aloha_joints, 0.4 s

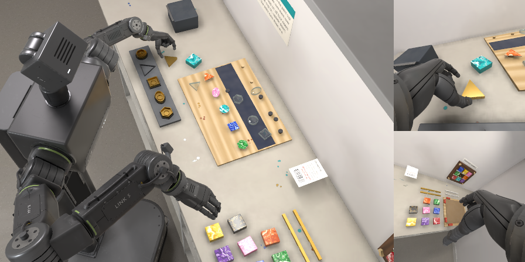R joints 144 48 -122 121 90 -68 70, 473 -165 449, 0 0 -100, 100 0 0, 81, tips 13 -10 103, 18 89 104, 3 90 105, -11 90 102, -24 88 86. L joints -47 24 60 81 89 -45 -15, 137 640 43, 39 -26 -88, -57 -82 -1, 37, tips 13 -5 104, 13 -73 105, 5 -37 62, -8 -33 55, -18 -33 50. Torso joints 869. Base. Camera 598 -602 1531, -14 51 -85, 97 24 -2
[-0.814, 0.420, 1.048, 1.413, 1.558, -0.779, -0.262, 0.46, 0.013, -0.005, 0.104, 0.013, -0.073, 0.105, 0.005, -0.037, 0.062, -0.008, -0.033, 0.055, -0.018, -0.033, 0.050, 2.509, 0.839, -2.122, 2.114, 1.572, -1.191, 1.222, 1.00, 0.013, -0.010, 0.103, 0.018, 0.089, 0.104, 0.003, 0.090, 0.105, -0.011, 0.090, 0.102, -0.024, 0.088, 0.086, 0.869, 0.000, 0.000, 0.000]

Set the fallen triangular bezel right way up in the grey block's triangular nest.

[-0.883, 0.477, 0.988, 1.501, 1.391, -0.726, -0.151, 0.46, 0.013, -0.005, 0.104, 0.013, -0.073, 0.105, 0.005, -0.037, 0.062, -0.008, -0.034, 0.055, -0.018, -0.033, 0.050, 2.509, 0.839, -2.122, 2.114, 1.572, -1.191, 1.222, 1.00, 0.013, -0.010, 0.103, 0.018, 0.089, 0.104, 0.003, 0.090, 0.105, -0.011, 0.090, 0.102, -0.024, 0.088, 0.086, 0.870, 0.000, 0.000, 0.000]
